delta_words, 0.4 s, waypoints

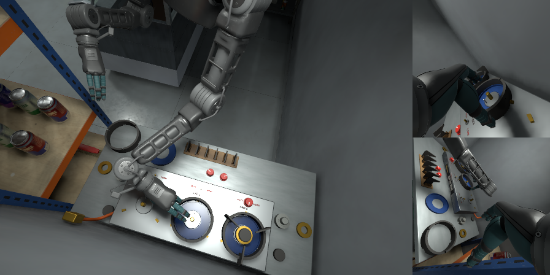R -370 622 477, -28 91 -30, 44 -15 -88, 96, tips 15 -12 123, 21 106 124, 4 106 125, -13 107 122. L -83 754 64, 34 91 -23, -77 41 49, 96, tips 15 9 123, 24 -102 126, 6 -104 126, -10 -40 66. Base. Camera 917, 4 91 41, 100 -4 0

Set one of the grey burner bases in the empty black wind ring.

R right 1 up 1 near 1 tipaway 0 L right 50 tipaway 2 cw 9 tipleft 3 close 35t499476501i500515500m500520500r500500500 B500499500
